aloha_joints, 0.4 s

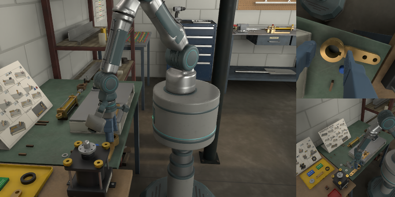R joints -49 35 123 6 21 42, 321 347 865, -1 4 -100, -3 100 4, 64. Torso joints 207. Base. Camera 69 1198 1441, 10 -91 -41, -99 -11 0
[-0.855, 0.603, 2.144, 0.097, 0.368, 0.738, 0.71, 0.207, 0.000, 0.000, 0.000]

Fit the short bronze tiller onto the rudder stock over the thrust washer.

[-0.855, 0.635, 2.144, 0.106, 0.336, 0.730, 0.71, 0.207, 0.000, 0.000, 0.000]
